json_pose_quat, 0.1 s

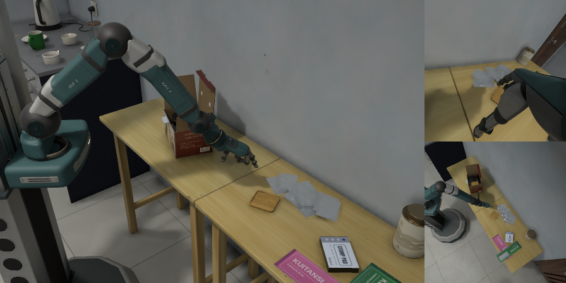R 674 79 114, 13 32 -94, 94 -34 1, 73, tips 16 -13 123, 15 106 123, 6 44 74. Base. Camera 550 -1075 923, 2 85 -53, 100 -3 -1
{"arm": {"position": [0.674, 0.079, 0.114], "rotation": [0.098, -0.806, -0.566, -0.146], "gripper": 0.073, "thumb": [0.016, -0.013, 0.123], "index": [0.015, 0.106, 0.123], "middle": [0.006, 0.044, 0.074]}, "base": [0.000, 0.000, 0.000]}

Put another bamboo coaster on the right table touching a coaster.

{"arm": {"position": [0.629, 0.122, 0.147], "rotation": [0.105, -0.779, -0.603, -0.132], "thumb": [0.015, -0.014, 0.122], "index": [0.015, 0.105, 0.123]}}
